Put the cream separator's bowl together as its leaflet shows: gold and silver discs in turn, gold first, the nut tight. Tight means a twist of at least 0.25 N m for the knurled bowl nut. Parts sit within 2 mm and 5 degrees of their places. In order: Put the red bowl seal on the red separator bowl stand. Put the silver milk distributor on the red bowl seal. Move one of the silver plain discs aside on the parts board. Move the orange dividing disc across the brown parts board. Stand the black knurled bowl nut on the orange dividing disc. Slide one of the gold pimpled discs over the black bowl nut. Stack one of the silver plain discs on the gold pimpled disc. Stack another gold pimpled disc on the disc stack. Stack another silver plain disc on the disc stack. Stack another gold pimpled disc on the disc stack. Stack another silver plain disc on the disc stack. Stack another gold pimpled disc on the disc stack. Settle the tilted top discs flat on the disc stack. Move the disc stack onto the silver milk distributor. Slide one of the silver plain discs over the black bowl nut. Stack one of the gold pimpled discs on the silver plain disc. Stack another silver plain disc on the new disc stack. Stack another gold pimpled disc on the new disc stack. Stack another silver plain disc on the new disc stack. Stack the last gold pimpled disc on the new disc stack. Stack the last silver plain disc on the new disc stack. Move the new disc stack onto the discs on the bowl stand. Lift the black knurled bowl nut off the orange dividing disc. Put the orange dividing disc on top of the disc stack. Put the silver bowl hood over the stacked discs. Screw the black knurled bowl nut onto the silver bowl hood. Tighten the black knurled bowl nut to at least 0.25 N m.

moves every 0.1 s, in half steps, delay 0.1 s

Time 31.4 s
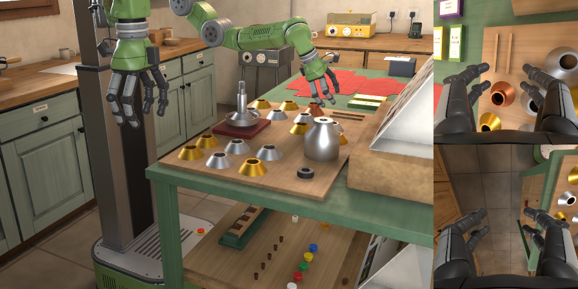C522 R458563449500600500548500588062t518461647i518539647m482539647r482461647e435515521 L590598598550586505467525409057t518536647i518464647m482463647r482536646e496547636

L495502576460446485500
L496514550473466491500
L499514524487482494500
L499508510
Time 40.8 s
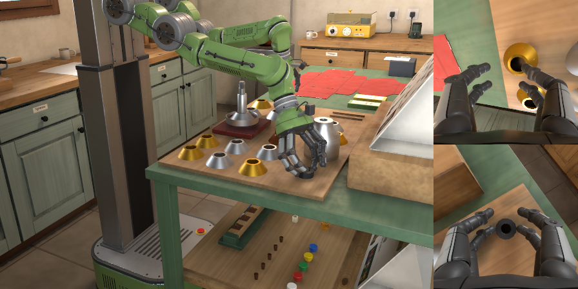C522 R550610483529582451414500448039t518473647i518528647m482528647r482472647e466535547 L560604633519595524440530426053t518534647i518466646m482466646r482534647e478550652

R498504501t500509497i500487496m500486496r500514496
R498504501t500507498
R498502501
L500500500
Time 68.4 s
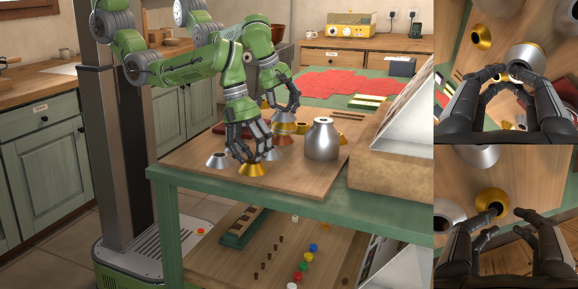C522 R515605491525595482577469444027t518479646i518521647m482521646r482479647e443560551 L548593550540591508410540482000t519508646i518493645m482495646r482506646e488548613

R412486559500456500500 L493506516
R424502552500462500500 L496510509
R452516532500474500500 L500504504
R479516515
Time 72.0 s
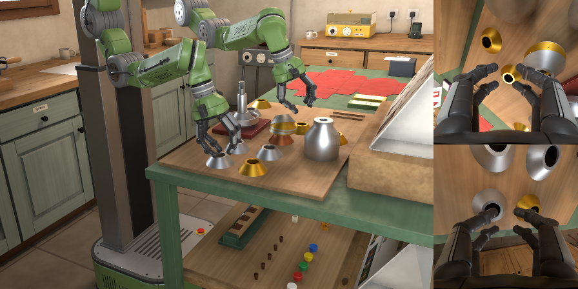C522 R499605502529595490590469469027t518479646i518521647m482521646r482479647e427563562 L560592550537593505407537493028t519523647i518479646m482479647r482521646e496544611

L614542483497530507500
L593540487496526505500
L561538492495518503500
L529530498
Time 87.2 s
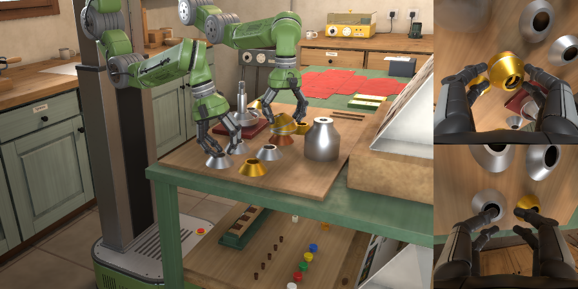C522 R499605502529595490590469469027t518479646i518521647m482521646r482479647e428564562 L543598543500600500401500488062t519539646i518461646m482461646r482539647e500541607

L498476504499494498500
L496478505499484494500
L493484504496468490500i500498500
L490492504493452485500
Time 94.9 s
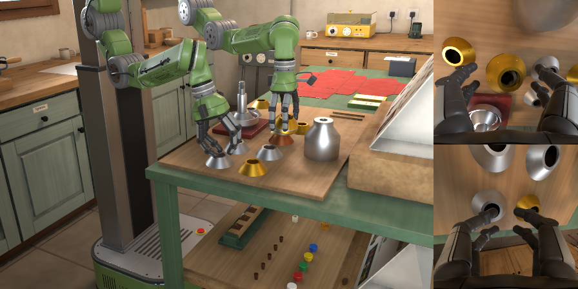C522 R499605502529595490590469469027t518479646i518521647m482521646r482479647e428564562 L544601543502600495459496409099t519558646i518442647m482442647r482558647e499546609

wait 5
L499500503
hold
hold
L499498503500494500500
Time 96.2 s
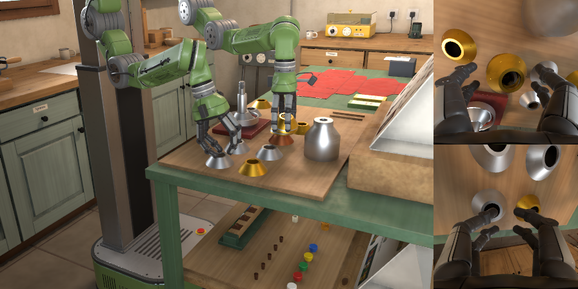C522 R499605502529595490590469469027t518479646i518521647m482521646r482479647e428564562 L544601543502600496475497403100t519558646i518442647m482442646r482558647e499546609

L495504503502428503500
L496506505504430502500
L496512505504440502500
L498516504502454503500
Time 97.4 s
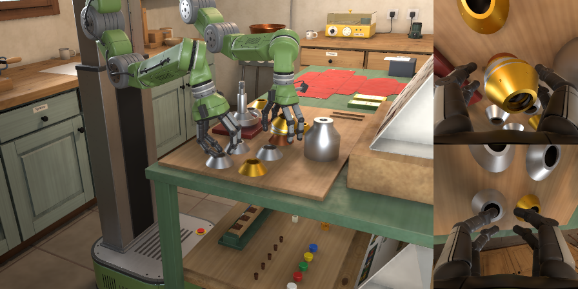C522 R499605502529595490590469469027t518479646i518521647m482521646r482479647e428564562 L543610544500600500549500413100t519558646i518442647m482442646r482558647e499548608

L500498500498514501500t500485500i500509500m500511500r500490500
L498498501498518501500t500487500i500511500m500513500r500489500
L499500503500516500500i500511500m500506500r500489500
L499498503500510500500i500504500m500505500r500496500
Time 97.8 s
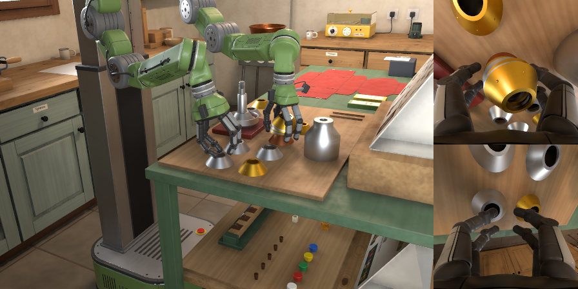C522 R499605502529595490590469469027t518479646i518521647m482521646r482479647e428564562 L543610543500600500541500409077t519544647i518451647m482453646r482549647e500548608

L499498503500506500500i500504500m500503500r500496500
Lt500506500i500503500m500506500r500497500
Lt500504500i500505500m500506500r500495500
Lt500501500i500505500r500495500
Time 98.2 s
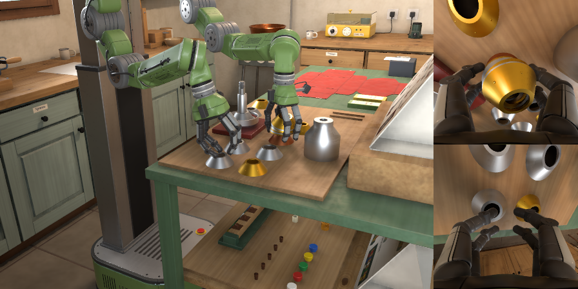C522 R499605502529595490590469469027t518479646i518521647m482521646r482479647e428564562 L543610543500600500538500407074t519546647i518456647m482457646r482544647e500547608

hold
L499496503t500497500i500498500m500497500r500502500
L499494503t500497500
L499490503
L499490503
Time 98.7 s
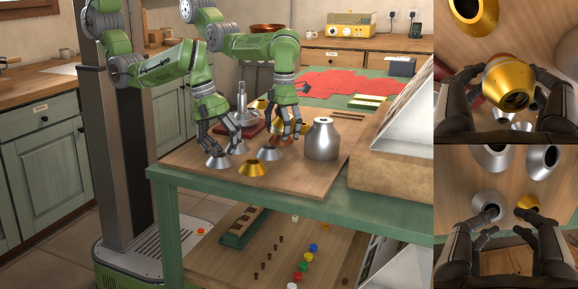C522 R499605502529595490590469469027t518479646i518521647m482521646r482479647e428564562 L543609543500600500538500407071t519545647i518458647m482458646r482542647e500547608

L499488503
L499486503
L499486503
L498486504
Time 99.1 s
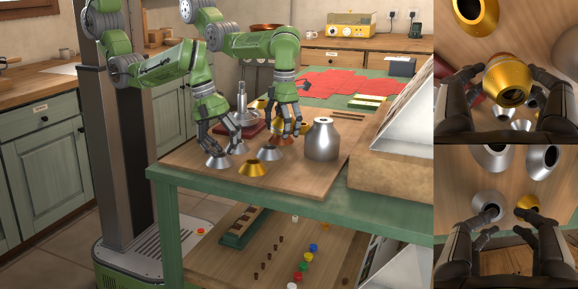C522 R499605502529595490590469469027t518479646i518521647m482521646r482479647e428564562 L543607543500600500538500407071t519544647i518456647m482457646r482543647e500547608

L498486504
L498486501
L498488501
L499490503
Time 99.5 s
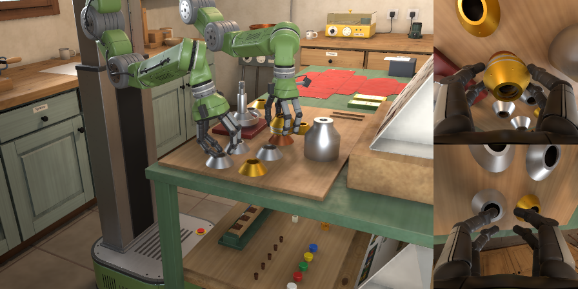C522 R499605502529595490590469469027t518479646i518521647m482521646r482479647e428564562 L543605543500600500538500407071t519544647i518456647m482457646r482543647e500546608

hold
L499496503
hold
hold
hold
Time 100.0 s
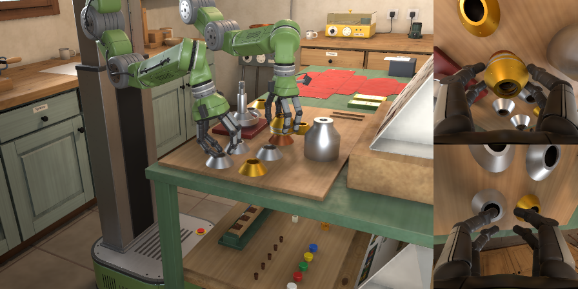C522 R499605502529595490590469469027t518479646i518521647m482521646r482479647e428564562 L543603543500600500538500407071t519544647i518456647m482457646r482543647e500546608

L499496503
L499492503500502500500
L498488504
L498484504
L499480503500508500500
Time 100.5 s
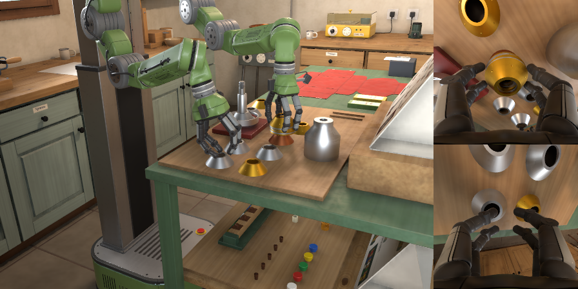C522 R499605502529595490590469469027t518479646i518521647m482521646r482479647e428564562 L543602544500600500537500407071t519544647i518456647m482457646r482543647e500546608

L499474503500518500500
L499470503500534500500
L499464503500550500500
L499464503500560500500
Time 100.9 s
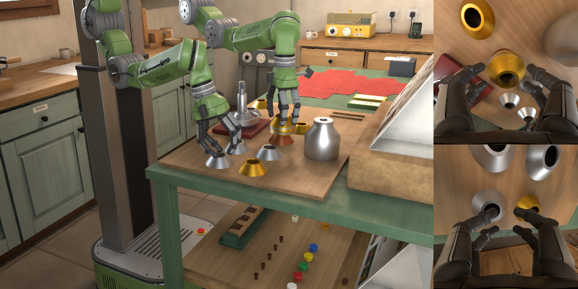C522 R499605502529595490590469469027t518479646i518521647m482521646r482479647e428564562 L543597543500600500520500402071t519544647i518456647m482457646r482543647e500544607

L499468503500566500500
L499476503500564500500
L499482503500558500500
L499490503500544500500
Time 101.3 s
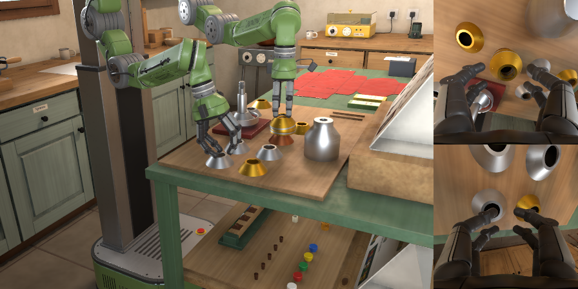C522 R499605502529595490590469469027t518479646i518521647m482521646r482479647e428564562 L543591543500600500476500403071t519544647i518456647m482457646r482543647e500541607

L499494503500528500500
L499498503500512500500
hold
hold
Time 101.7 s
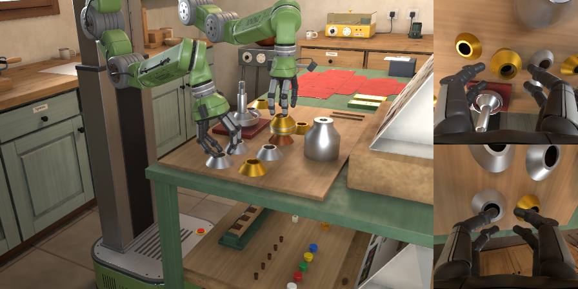C522 R499605502529595490590469469027t518479646i518521647m482521646r482479647e428564562 L543590543500600500459500409071t519544647i518456647m482457646r482543647e500539607

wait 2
L498498504500496500500t500495500i500505500m500505500r500495500
L498498504500490500500
L498498501500484500500t500495500m500505500r500495500
L498500501500480500500t500495500i500505500m500505500r500495500
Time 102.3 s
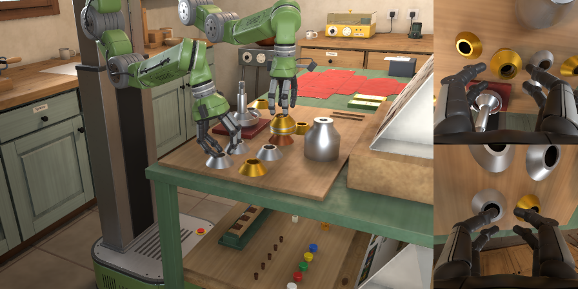C522 R499605502529595490590469469027t518479646i518521647m482521646r482479647e428564562 L543590544500600500462500407065t519540647i518459647m482460646r482540647e500540607

L498500501498474501500t500495500i500505500m500505500r500495500
L499500503498468501500t500495500i500505500m500505500r500495500
L499498503500464500500t500495500i500505500m500505500r500495500
L498498501500462500500t500495500i500506500m500505500r500495500
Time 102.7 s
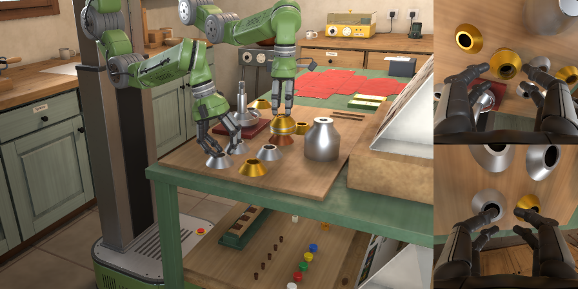C522 R499605502529595490590469469027t518479646i518521647m482521646r482479647e428564562 L543590543499600500479500402054t519534647i518465647m482465646r482535647e500540607

L498498501500460500500t500495500i500506500m500505500r500495500
L498500501500460500500t500495500i500506500m500505500r500494500
L498500501499460498500t500495500i500506500m500505500r500494500
L497500502499460498500t500495500i500506500m500505500r500494500
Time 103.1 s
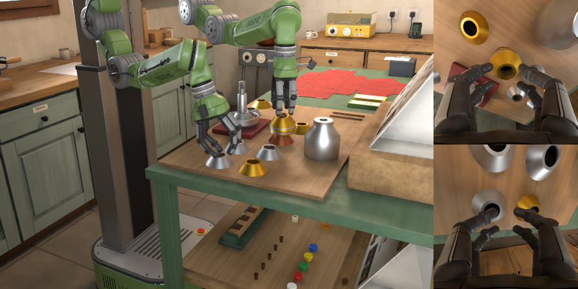C522 R499605502529595490590469469027t518479646i518521647m482521646r482479647e428564562 L542590543499600500507500400041t519528647i518471647m482471647r482529647e500541607

L498500504500460500500t500495500i500506500m500505500r500494500
L498498501500460500500t500495500i500506500m500505500r500494500
L498498501500462500500t500495500i500506500m500505500r500494500
L497500502500466500500t500495500i500506500m500505500r500494500
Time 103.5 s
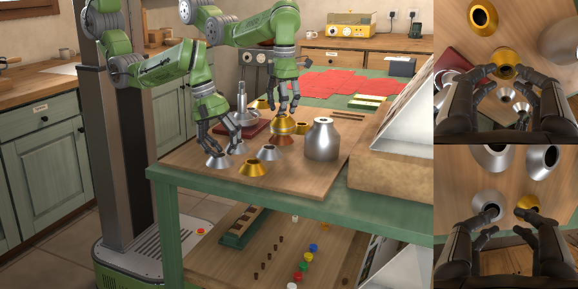C522 R499605502529595490590469469027t518479646i518521647m482521646r482479647e428564562 L542590543500600500535499406028t519522647i518478647m482477646r482522647e500542607

L498500501500472500500t500495500i500506500m500505500r500494500
L498498501500478500500t500495500i500506500m500505500r500494500
L499498503500484500500t500495500i500506500m500505500r500494500
L499500503500490500500t500495500i500505499m500505500r500495499
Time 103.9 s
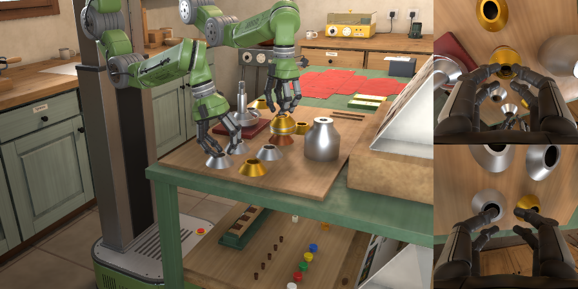C522 R499605502529595490590469469027t518479646i518521647m482521646r482479647e428564562 L542591543500600500554500416015t519516647i518485647m482482646r482515647e500542606

L499504503500494500500t500496500m500505500
L499508503m500505500r500498500
L499510503t500497499i500506499m500504499r500495499
L500508504t500499500i500501500m500502500r500499500
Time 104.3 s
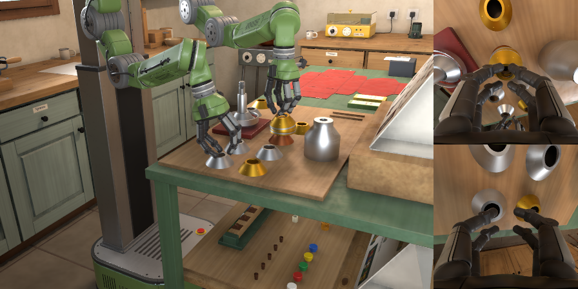C522 R499605502529595490590469469027t518479646i518521647m482521646r482479647e428564562 L542592543500600500559500419005t519511647i518489646m482488647r482511646e500543606

L500506507
L501504509
L503504508i500498501
L503504508i500497501
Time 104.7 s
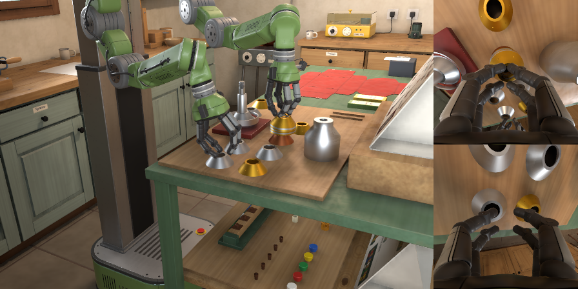C522 R499605502529595490590469469027t518479646i518521647m482521646r482479647e428564562 L542593543500600500559500419002t519510647i518492646m482490647r482509646e500544607

L501504506
Li500497501
L499498503r500501501
L499492503m500501500
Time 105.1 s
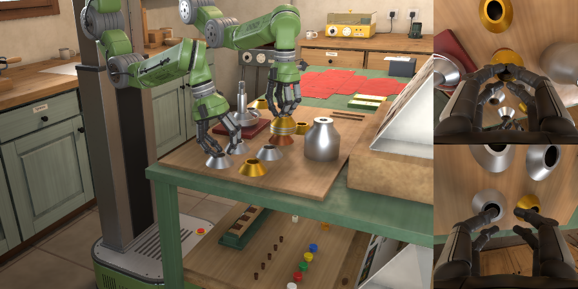C522 R499605502529595490590469469027t518479646i518521647m482521646r482479647e428564562 L543594544500600500559500419003t519509646i518491646m482489647r482509646e500544607

L499480503i500498501r500502501
L499470503i500500501r500501500
L497472502i500501500r500500499
L497482502r500499500
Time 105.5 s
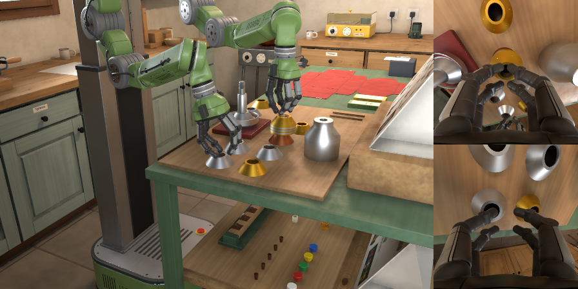C522 R499605502529595490590469469027t518479646i518521647m482521646r482479647e428564562 L543590544500600500559500419005t519510647i518489647m482490647r482510647e500543607

hold
hold
hold
L499498503500506500500t500506500i500495500m500495500r500506500
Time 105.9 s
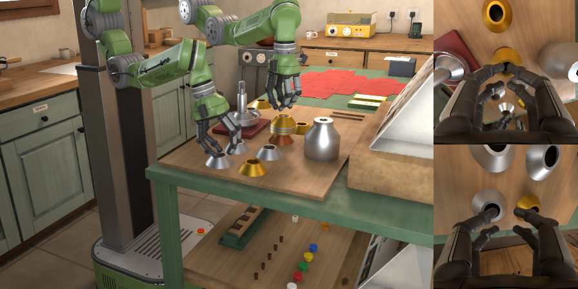C522 R499605502529595490590469469027t518479646i518521647m482521646r482479647e428564562 L543588544500600500559500419004t519510647i518490647m482490647r482510647e500542607

L499498503500512500500t500511500i500489500m500489500r500511500
L499498503500518500500t500516500i500484500m500484500r500516500
L499500503498522501500t500517500i500482500m500482500r500518500
L499500503498530501500t500518500i500481500m500481500r500519500
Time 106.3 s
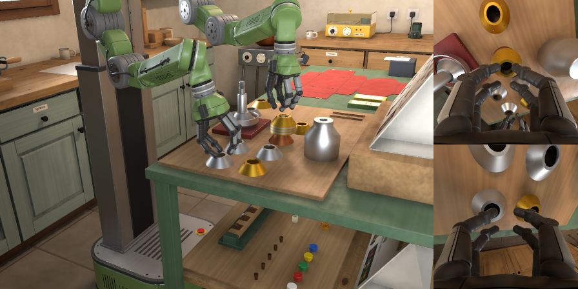C522 R499605502529595490590469469027t518479646i518521647m482521646r482479647e428564562 L543588544500600500552500415023t519520647i518481647m482481647r482519647e500542606

L499500506500536500500t500518500i500481500m500481500r500519500
L499500503499540498500t500518500i500481500m500481500r500519500
L499502503499542498500t500518500i500481500m500481500r500519500
L499500503500542500500t500515500i500484500m500484500r500516500
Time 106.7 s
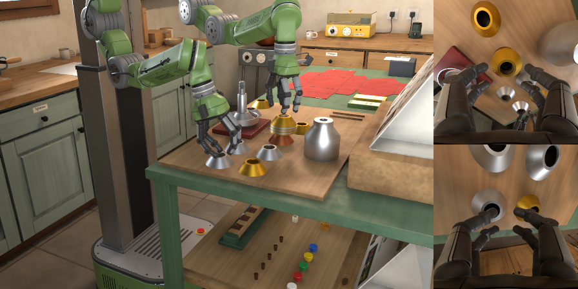C522 R499605502529595490590469469027t518479646i518521647m482521646r482479647e428564562 L543589544500600500531500405068t519542647i518459647m482459647r482541647e500541607

L499500503500544500500i500490499r500510499
L499500503500544500500
L498500504500544500500
L498500504500542500500r500501500
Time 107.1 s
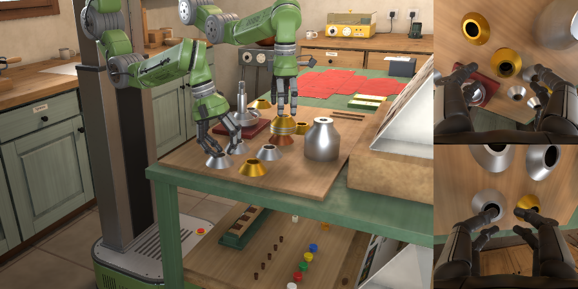C522 R499605502529595490590469469027t518479646i518521647m482521646r482479647e428564562 L543589544500600500500500400097t519557647i518444647m482444647r482556647e500540607

L499502503500542500500
L499502503500544500500
L499500503500544500500
L499502503498542501500
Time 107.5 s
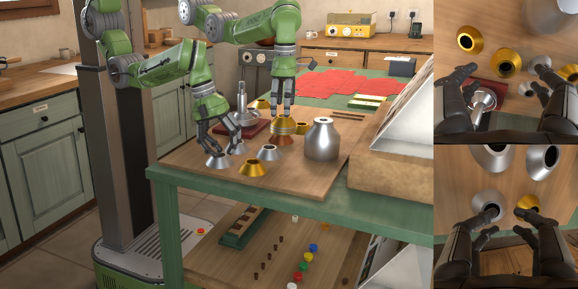C522 R499605502529595490590469469027t518479646i518521647m482521646r482479647e428564562 L543590544500600500469500405098t519557647i518443646m482444647r482557647e500539607

L499502503498542501500
L499502503500544500500
L499502503500544500500
L497504502500542500500
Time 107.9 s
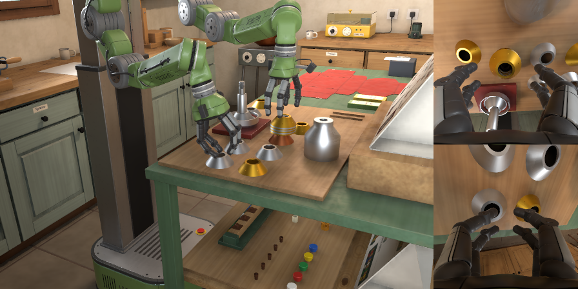C522 R499605502529595490590469469027t518479646i518521647m482521646r482479647e428564562 L543590544499600500441500419098t519557647i518443646m482444647r482557647e500539607

L499502503500542500500
L499502503499540498500
L499504503499538498500
L498506504500532500500
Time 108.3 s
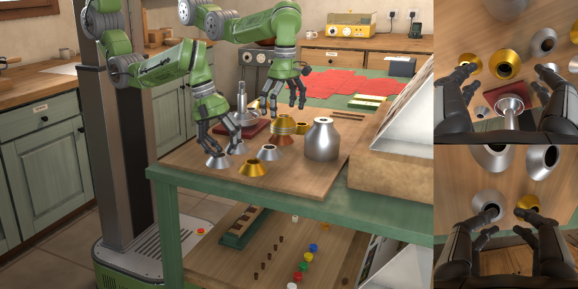C522 R499605502529595490590469469027t518479646i518521647m482521646r482479647e428564562 L543591544500600500420500440098t519557647i518443646m482444647r482557647e500538607

L499504503500526500500
L499506503498518501500
L499506503498512501500
L499504503
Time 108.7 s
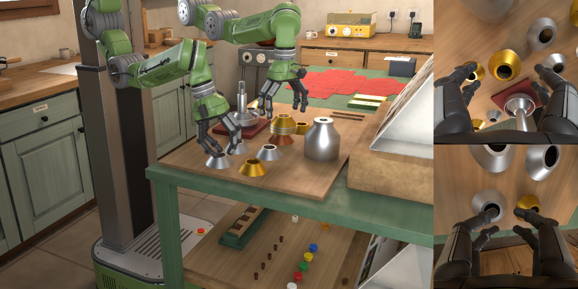C522 R499605502529595490590469469027t518479646i518521647m482521646r482479647e428564562 L543593544500600500410500457098t519557647i518443646m482444647r482557647e500538608

hold
hold
hold
hold
L500528504t500494500i500506500m500504500r500494500
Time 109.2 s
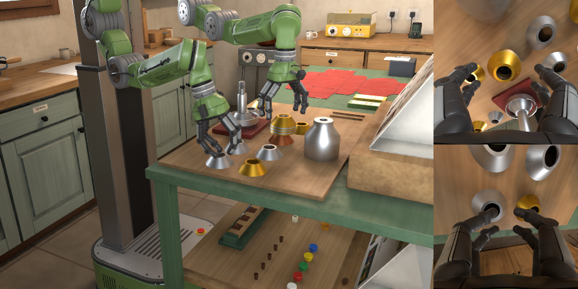C522 R499605502529595490590469469027t518479646i518521647m482521646r482479647e428564562 L543593544499600500409499459098t519557647i518443646m482444647r482557647e500538608

L502560503t500488500i500512500m500510500r500489500
L502578503502500499500t500488500i500513500m500511500r500488500
L501570502i500513500m500511500r500488500
L499550503t500496500i500512500m500511500r500488500
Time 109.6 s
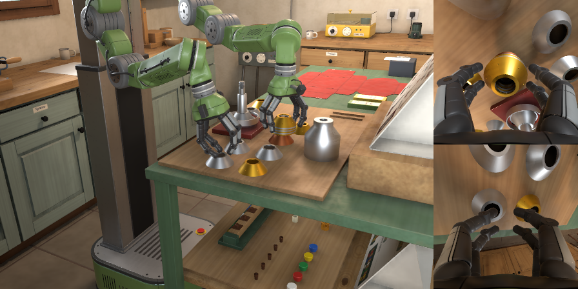C522 R499605502529595490590469469027t518479646i518521647m482521646r482479647e428564562 L543605544500600501409500459075t519546647i518454646m482453647r482547647e500541607

L499526503497500499500t500497500i500512500m500511500r500488500
L498508501t500495500i500505500m500512500r500489500
Lt500493500i500505500m500505500r500495500
Lt500489500i500504500m500505500r500496500
